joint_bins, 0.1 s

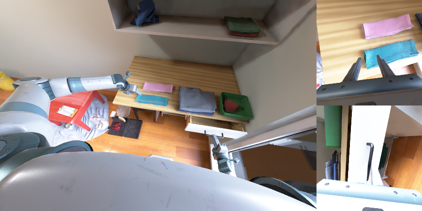R joints -27 19 1 90 -32 1 140, 435 -395 712, 89 0 -45, -45 -1 -89, 12. L joints 59 53 -88 102 50 -49 55, 635 287 885, 39 -18 -90, -12 -98 14, 56. Torso joints 871. Base. Head 10 58. Camera 125 12 1582, 52 9 -85, 17 -98 0

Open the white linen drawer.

124 126 131 129 128 131 126 0 128 128 128 128 128 128 128 112 128 128 128 128 128 128
